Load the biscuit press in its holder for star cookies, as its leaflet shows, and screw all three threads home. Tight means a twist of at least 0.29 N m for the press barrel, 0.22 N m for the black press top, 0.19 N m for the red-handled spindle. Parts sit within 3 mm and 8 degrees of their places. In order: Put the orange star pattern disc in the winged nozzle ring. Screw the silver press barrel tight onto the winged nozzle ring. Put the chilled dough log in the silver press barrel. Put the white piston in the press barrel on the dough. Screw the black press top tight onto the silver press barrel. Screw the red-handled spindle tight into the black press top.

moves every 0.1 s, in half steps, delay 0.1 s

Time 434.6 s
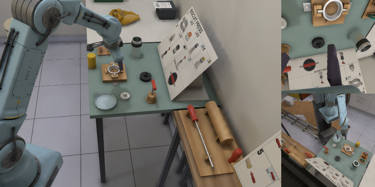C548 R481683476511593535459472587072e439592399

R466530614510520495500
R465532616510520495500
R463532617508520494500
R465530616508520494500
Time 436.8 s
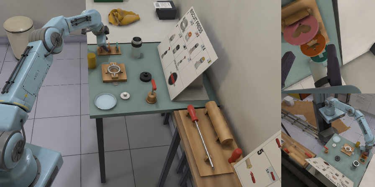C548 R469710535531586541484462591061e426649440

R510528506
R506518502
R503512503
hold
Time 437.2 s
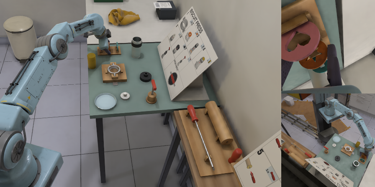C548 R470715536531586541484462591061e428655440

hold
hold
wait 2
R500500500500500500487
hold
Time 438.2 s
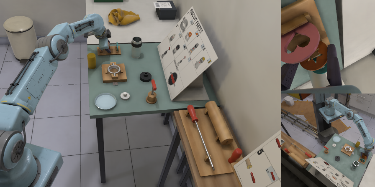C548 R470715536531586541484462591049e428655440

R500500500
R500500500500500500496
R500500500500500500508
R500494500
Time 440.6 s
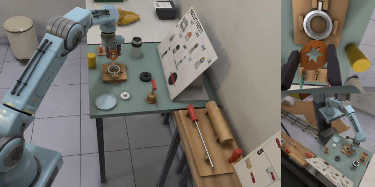C548 R477701485514595473423493437049e442625427

R522520469473424452500
R523522475481426452500
R519522479489438458500
R515522486494452468500e460484500
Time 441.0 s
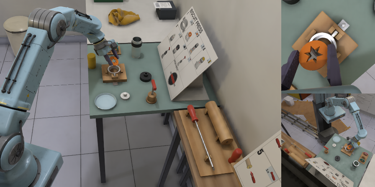C548 R481705479554580476461498408049e432619427

R508520494497472482500
R505516497499486492500
hold
hold
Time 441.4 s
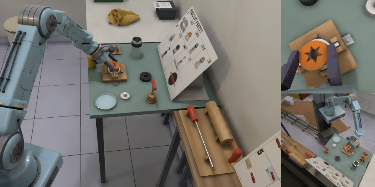C548 R483709477571570489485500401049e426618427

hold
hold
R500504500
R500506500
R499508501
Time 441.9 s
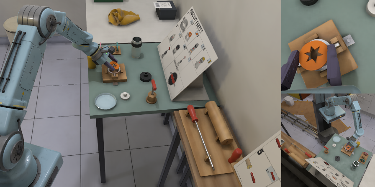C548 R483709477571570489485500401049e426618427

R500508503
R501510501
R500510500
R500510500
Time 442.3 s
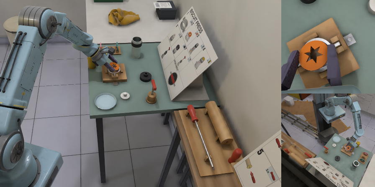C548 R483711478571570489485500401049e426619428

R500510500
hold
R500502500
hold
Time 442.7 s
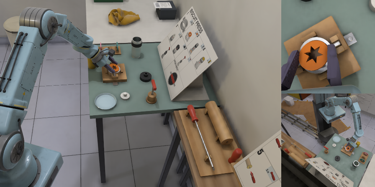C548 R483713478571570489485500401049e426621429

hold
R500500500
hold
R500500500500500500515
R500500500500500500508
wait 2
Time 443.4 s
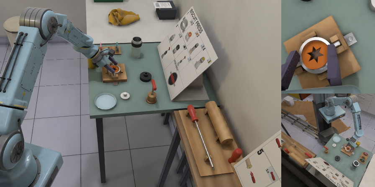C548 R483713478571570489485500401056e426621429

hold
hold
R501492501501498501515
R506480505501494501500
R520466520500484500500
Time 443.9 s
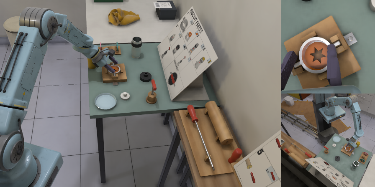C548 R483713478571570490486500401058e426620429

R532458539499470501500
R552452562499452504500
R567448581499436507500
R570454586499434507500
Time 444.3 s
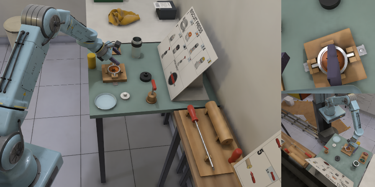C548 R489704486570571505508500400072e431616425

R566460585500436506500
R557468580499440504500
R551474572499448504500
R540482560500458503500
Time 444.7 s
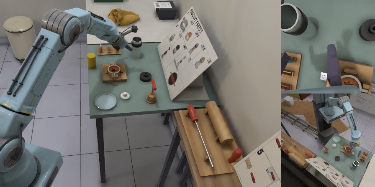C548 R503695504557574534552499415072e449618420

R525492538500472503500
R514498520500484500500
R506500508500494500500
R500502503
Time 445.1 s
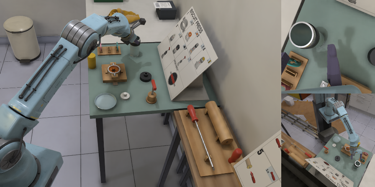C548 R510693513547575546570500429072e460625418

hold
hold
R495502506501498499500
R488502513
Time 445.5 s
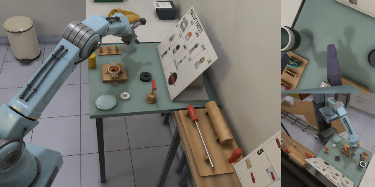C548 R510693513547575546570500429072e460626418

R477504525505496497500
R472504534507492495500
R468504539505490494500
R471504539505492494500
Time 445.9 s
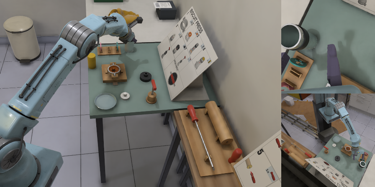C548 R506693518547573550573500431072e458627420

R476504530504494496500
R484502518504496498500
R493500507
hold
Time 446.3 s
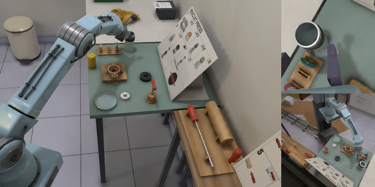C548 R501694525547570555576500435072e455630423

hold
hold
R506510508
R512520516
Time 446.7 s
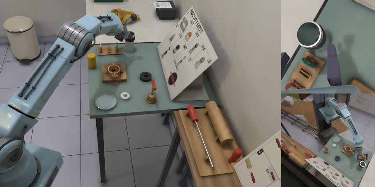C548 R500694525547569555576501435072e455630424

R520534526499500499500
R525538533
R520536531
R514528526
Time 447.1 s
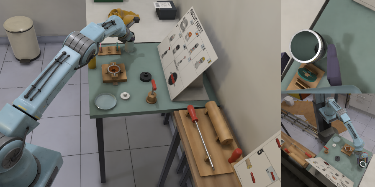C548 R505702531547570554576500435072e456642427

R507514517
R502510510
hold
R499502501
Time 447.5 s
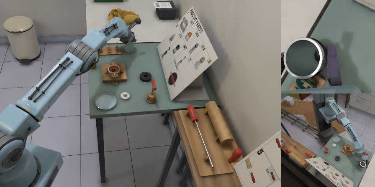C548 R506705534547570554576500435072e456653430

hold
hold
R499500501500500500473
hold
R500500500
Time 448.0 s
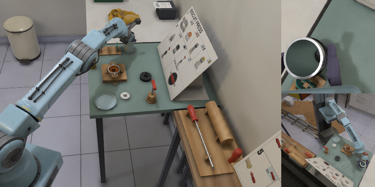C548 R506705534547569555576500435067e456654430

hold
hold
hold
hold
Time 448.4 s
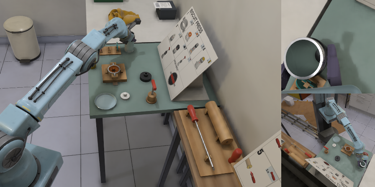C548 R506705534547569555576500435055e456654430

hold
R500488500
R500476500
R498458490501504499500
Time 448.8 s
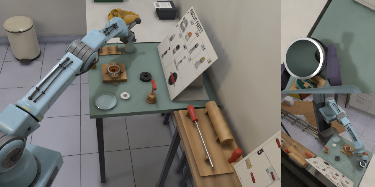C548 R506702534547569554576500435055e456652430

R497446476500508500500
R490440454500516500500
R486446437501522501500
R478458422500528500500
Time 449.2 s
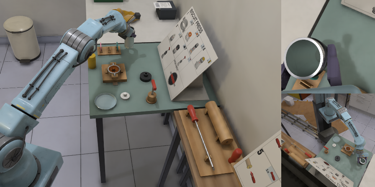C548 R504691526553569550569500427055e453633425

R475472408499534501500e453400469
R466486400499538501500e443410471
R456496384500542500500e430416473
R447504379500546500500
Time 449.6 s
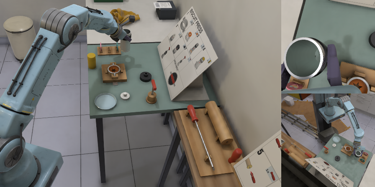C548 R497687504564569534547501412055e441612419

R449510383500546500500
R454514395499542499500
R462518419499532499500
R472520444499522501500
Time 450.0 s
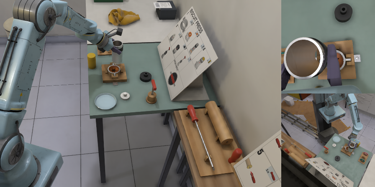C548 R488689483571569516522500402055e430604416

R485520468499512501500
R494514489
R499508499500502500500
hold
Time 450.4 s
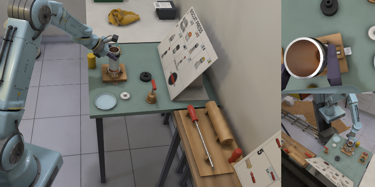C548 R485693478571569510515500401055e427603416

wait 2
R500502500
R500504500
R500506500
R499508501
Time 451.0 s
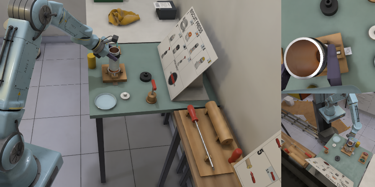C548 R485694478571569510514500401055e427603416

R499510501
R499510501
R499510499
R499508499
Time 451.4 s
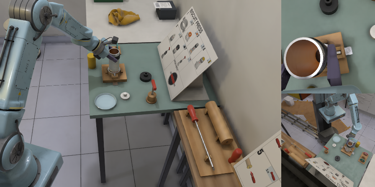C548 R485696478571569510514500401055e427605417

R500510500
R500500500500500500500
hold
hold
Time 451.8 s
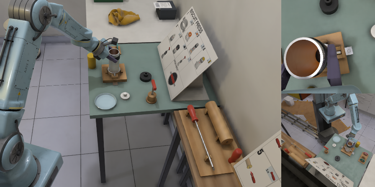C548 R485696478572569511514502401055e426604417

hold
hold
hold
R500500500497500500500
hold
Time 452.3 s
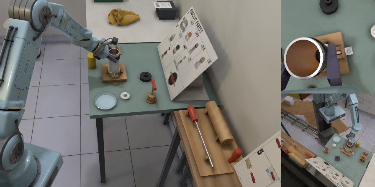C548 R485696478572569511514501401055e426605417

R499500499
R499500499
hold
R500504500
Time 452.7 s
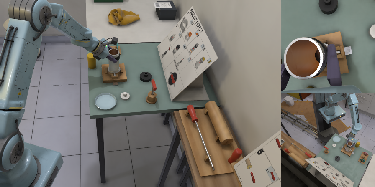C548 R485696478572569510514500401055e427605417

R499506499
R499508499
R500508500
R500508500
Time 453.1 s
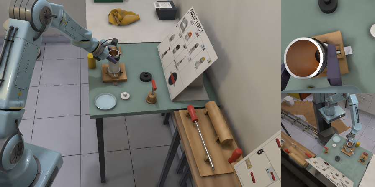C548 R485697477571569511514501401055e426605418

R500500500500500500500
hold
hold
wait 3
R496500499499522499500
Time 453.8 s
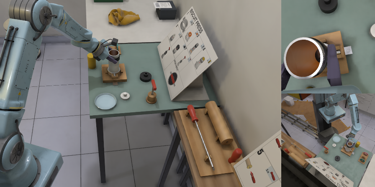C548 R485697477571569510514501401055e426605418

R490500496499548499500
R484500497500570500500e469554547
R481500497501582499500e450576560
R479500500500578497500e464582556
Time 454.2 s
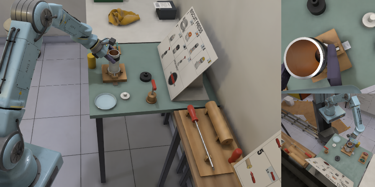C548 R483697477570570482475500403055e421616427

R482500503500562497500e493572542
R489500504500538500500
hold
hold
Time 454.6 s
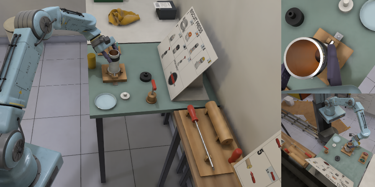C548 R479697477559569457441500419055e420626432

R499500499500500500516
R497500495
R495500493501496501500
R498500493505490507500
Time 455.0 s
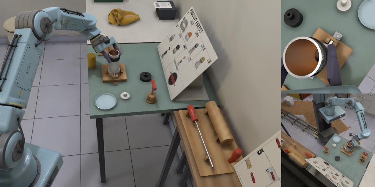C548 R479697477558569457440500420068e420626432

R507502493508470518500
R514502493515448529500
R518502495515434537500
R518504497511426545500
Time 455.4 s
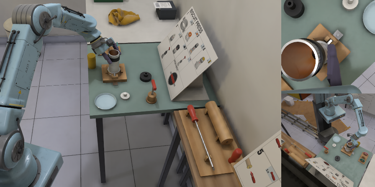C548 R480698475557578474460499409071e423614425

R520504502507426546500
R517500505501434541500
R516500506495438539500
R516502506492440539500
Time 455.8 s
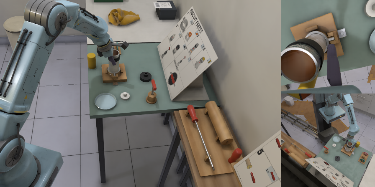C548 R484698475535594503511499401071e441604412

R514502505489442536500e595532472
R510502506485444532500e591548479
R508502509486456525500e572552491
R504502511491472516500e540540503
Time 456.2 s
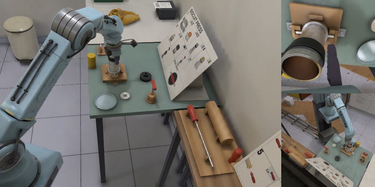C548 R486698477508600504553499415071e461610405

R498502509495486509500
hold
hold
hold
